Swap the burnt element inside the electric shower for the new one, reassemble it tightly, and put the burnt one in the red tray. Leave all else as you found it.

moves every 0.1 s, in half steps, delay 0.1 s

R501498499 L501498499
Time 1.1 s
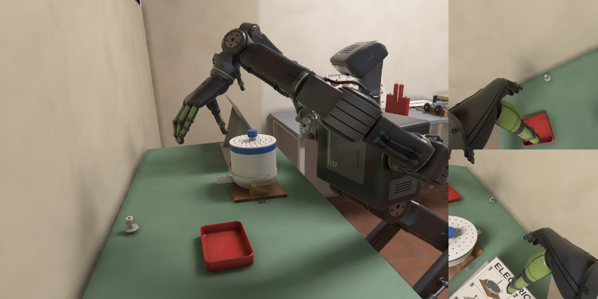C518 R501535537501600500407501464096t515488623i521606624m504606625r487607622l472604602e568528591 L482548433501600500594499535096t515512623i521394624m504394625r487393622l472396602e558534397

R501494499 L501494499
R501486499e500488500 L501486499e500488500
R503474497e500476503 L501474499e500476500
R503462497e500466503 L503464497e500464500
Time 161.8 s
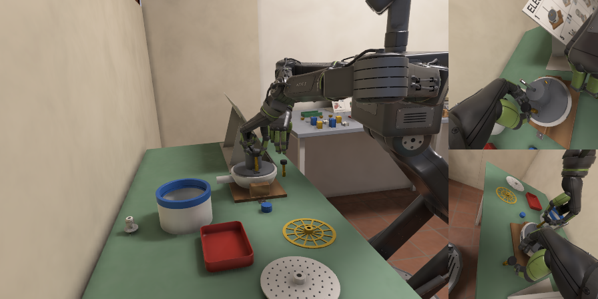C518 R548588511500600500453500412032t515523624i524570625m506571625r490540566l478539560e569526608 L520579481500600500590500457017t515469624i524437625m507436625r490460561l479460555e570517399

L501498501500400500500t502479493i498509497m499511496l500499498
L501498501500396500500r500499498l500499498e450488579
L500498500500394500500r500499498
L501498501500392500500l500499498e454494595
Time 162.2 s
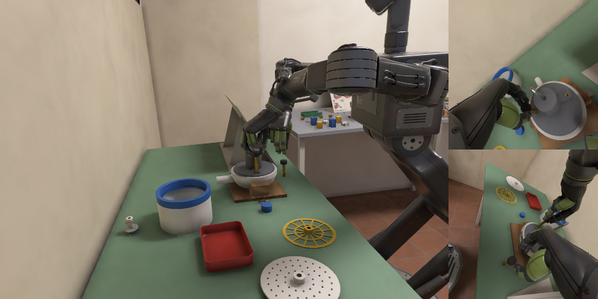C518 R548588512500600500453500412032t515523624i524570625m506571625r490540566l478539560e569526608 L519578481500600500595500532017t515469624i523437625m506437625r491460558l479459552e560515414

L500498503501392499500e461496596
L501498501500392497500t501479493r499499499e474472598
L503498500500400497500e488450596
L503490500500436500500e499454564
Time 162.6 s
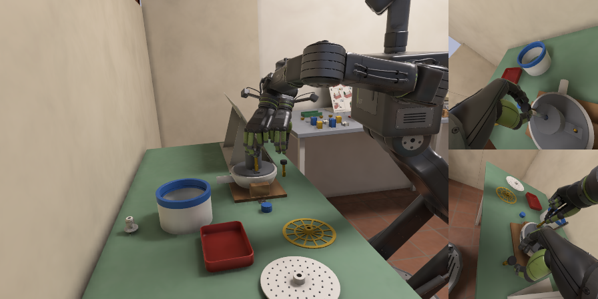C518 R548588512500600500453500412032t515523624i524570625m506571625r490540566l478539560e569526608 L519578481500600500544500590017t515469624i523437625m506437625r490459557l478458551e555509434

L503484500r500498499e505470526
Lt501482494i499507498m500509497
Lt501485495i499506498m500508497
L501498499
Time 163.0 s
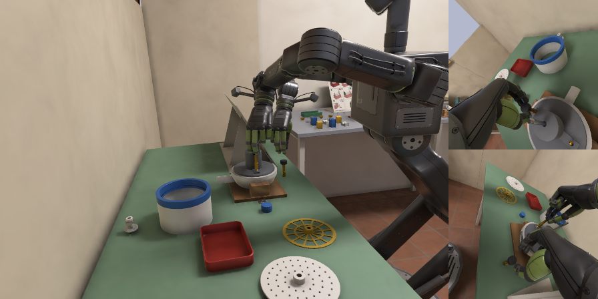C518 R548588512500600500453500412032t515523624i524570625m506571625r490540566l478539560e569526608 L519577481500600500535500594017t515469624i523437625m506437625r490457556l478458551e555505437

hold
Rt500494500i499506500m500506500 L503492500t500485496
Rt500482500i499518500m500518500 L501470499500506500500
L500450494500516500500
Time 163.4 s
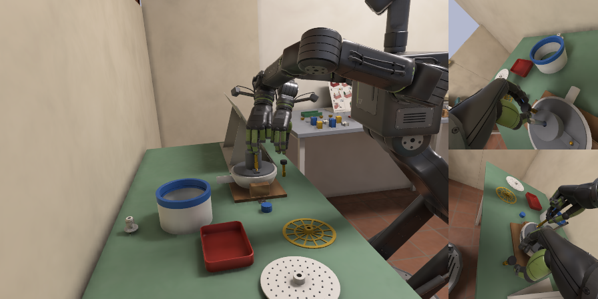C518 R548588512500600500453500412045t515518624i524577626m506577626r490540566l478539560e569526608 L519574481500600500537500593017t515469624i523437625m506437625r490457556l478458551e556503437

Ri500511500 L494466479500540500500
L486498464500562500500e521492434
L482522454500570500500t501484495e524506420
R500492497500502500500 L478534450500570500500t501482494i499508498m500510496e529518410
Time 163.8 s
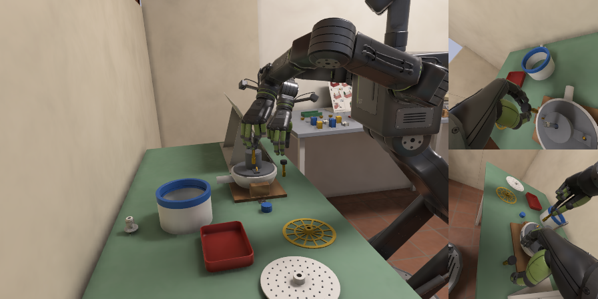C518 R548588512500600500453500412068t515506624i523588626m506588625r490540566l478539560e569526608 L516572474501600500571500571017t515469624i523437625m506437625r490457556l478458551e561501423

R499462496500506500500 L478540447501572501500t501480493i499509498e533530406
R495430494500510500500 L478542447500572503500t501479492i499509497m500511495e540536405
R482410487500514500500 L476542445500572503500m500511496e546538411
R471408478500518500500 L476544445500572500500t501479493e548540420
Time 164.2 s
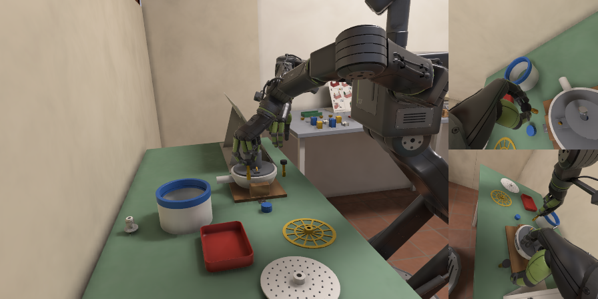C518 R545575510500600500447500415068t515505624i524588626m506588625r490540566l478539560e569518607 L511582463500600500597500523017t515469624i524437625m506437625r490457556l478458551e569508403

R457416469500518500500 L476542448500572500500e545538434
R446428466500516500500 L478542450500572500500e540544443
R442444464500514500500 L480540458501566501500e531544457
R442458464500512500500 L484538468501554501500
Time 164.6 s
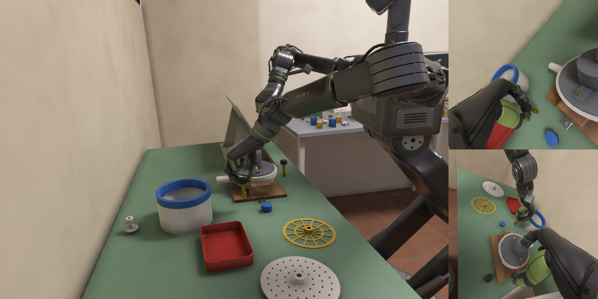C518 R534560503501600500437500423068t515505624i524588626m506588625r490540566l478539560e565510597 L506592452501600499596499471017t515469624i524437625m507436626r490457556l478458551e578517391

R446468466500512500500 L491536481500538503500
R450476470500514503500 L496532493500522503500
R457488474500514503500 L501526499501510501500
R464502479499512501500 L503516500t501483494i499508498m499510496
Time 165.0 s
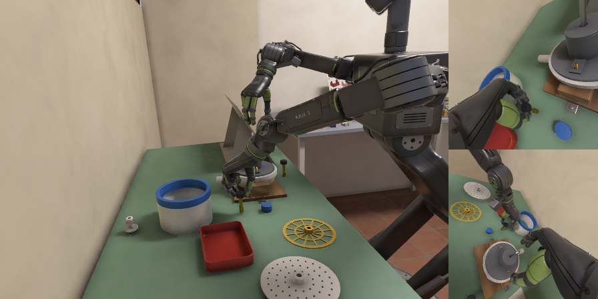C518 R523555495500600500429501429068t515505624i524588626m506588625r490540566l478539560e561507586 L504599449500600500588500453017t515469624i524437625m507436626r490457556l478458551e578521390

R475514485499508501500 L503506500500500500500t501486496i499506499m499509497
R486522491499506501500 Lt501484495i499507498m499510496
R494520497500506500500 Lt501481494i498508497m500511496
R499514501 Lt501479493i498509497m500512495
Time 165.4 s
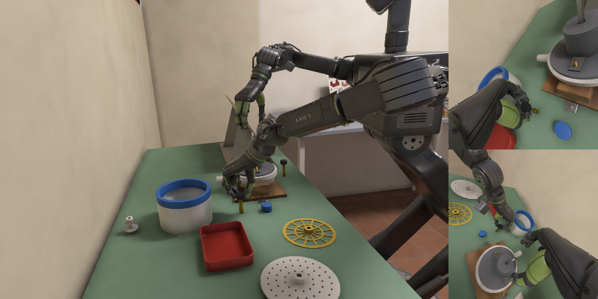C518 R519559492500600500425500433068t515505624i524588626m506588625r490540566l478539560e559509583 L504599449499600500588501452017t515469624i524437625m506437625r490457556l478458551e578521390

R501506501
hold
hold
R501526501 Lt501484495i499507498m500509497
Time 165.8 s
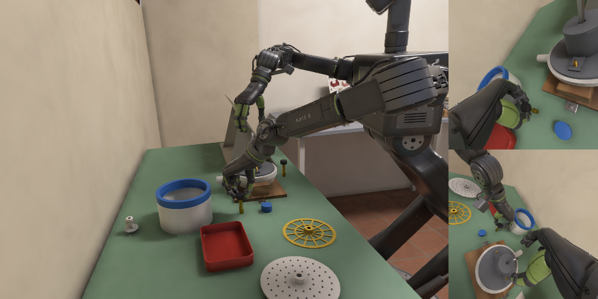C518 R519560492500600500425500434068t515505624i524588626m506588625r490540566l478539560e559510582 L504599449499600500588501452017t515469624i524437625m506437625r490457556l478458551e578521390

R500556503 L503504500t500495499i500502500m500503499
R500570503 L503502500t500501500i500499500m500499500e499514499
R501568501 Lt500503500i500497500m500497500e502516496
R503558500 L503500500t500505500i500495500m500495500
